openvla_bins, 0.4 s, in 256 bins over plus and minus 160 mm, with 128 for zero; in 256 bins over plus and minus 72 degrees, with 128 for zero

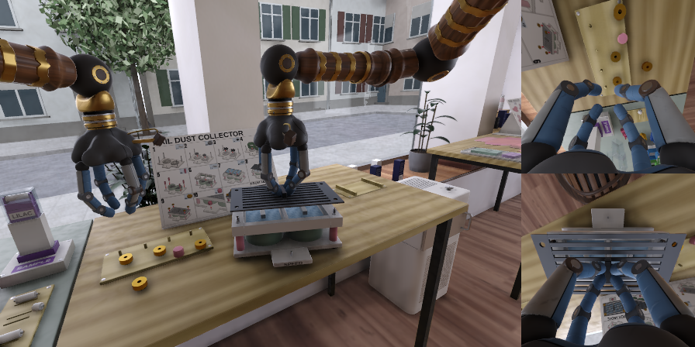R 55 35 619, 5 95 31, -76 -16 63, 15, tips 0 -19 177, 16 2 177, 2 16 177, -16 -2 178. L -327 73 582, 6 95 31, 86 11 -50, 40, tips 0 30 179, 30 0 179, 0 -30 179, -30 0 179. Base. Camera 378, -6 -95 -31

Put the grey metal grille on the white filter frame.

128 137 133 128 129 127 0 128 128 128 128 128 128 127 128 127 128 128 128 128 128 128 128 128 128 52 128 128 128 128 128 128 128 128 128 128 128 128 128 128 128
